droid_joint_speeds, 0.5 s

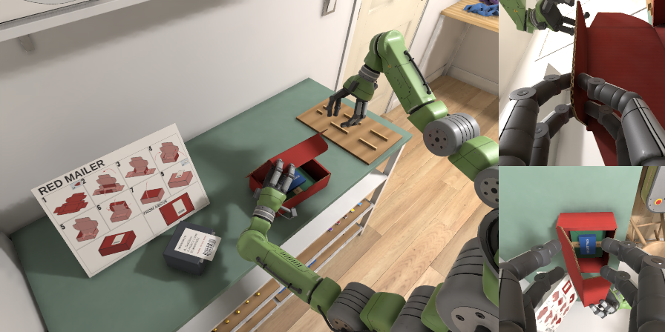R joints 14 24 57 36 91 -152 -116, 623 -228 1031, 11 41 -91, -99 8 -9, 44, tips 18 -30 146, 18 29 147, -18 30 146, -18 -30 147. L joints 8 5 20 59 136 -87 -104, 608 40 997, 44 -85 30, 52 -3 -85, 0, tips 18 0 145, 18 -12 146, -18 -4 145, -18 9 145. Torso joints 710. Base. Camera 161 537 1703, 53 -43 -73, -63 -77 0

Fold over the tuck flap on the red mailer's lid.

[-0.47, -1.13, 0.30, 1.04, -1.13, 0.38, -0.19, 0.65, 0.000, 0.000, 0.000, 0.000, 0.000, 0.000, 0.000, 0.000, 0.000, 0.000, 0.000, 0.000, 0.00, -0.01, 0.05, -0.06, 0.01, 0.00, -0.02, 1.00, 0.000, 0.000, 0.000, 0.000, 0.000, 0.000, 0.000, 0.000, 0.000, 0.000, 0.000, 0.000, 0.001, 0.000, 0.000, 0.000]
